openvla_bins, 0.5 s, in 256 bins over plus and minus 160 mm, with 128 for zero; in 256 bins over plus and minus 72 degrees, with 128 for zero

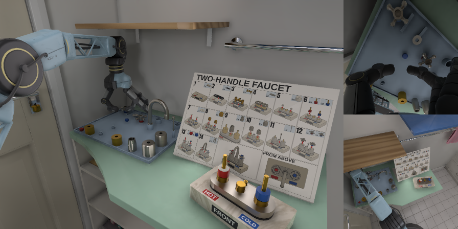R -226 -18 952, 3 92 39, 100 -3 -2, 28, tips 0 -27 158, 30 125 157, 0 25 160, -30 122 159. Camera 1250, -1 -92 -40

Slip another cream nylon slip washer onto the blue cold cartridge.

157 109 167 128 132 132 46 128 128 128 128 128 128 128 128 128 128 128 128
